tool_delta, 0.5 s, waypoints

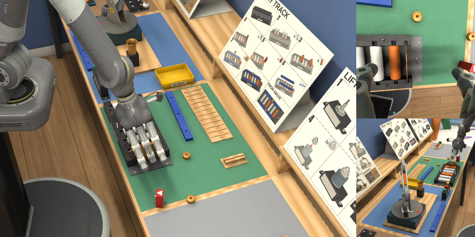R -86 1132 1108, 27 96 -3, 29 -11 -95, 145, tips 0 -85 177, 30 122 160, 0 83 179, -30 125 157. Base. Camera 1238, 1 68 73, 100 -1 0

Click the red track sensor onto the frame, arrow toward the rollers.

R499609493490494522467t500514499i500503497m500479499r500499500
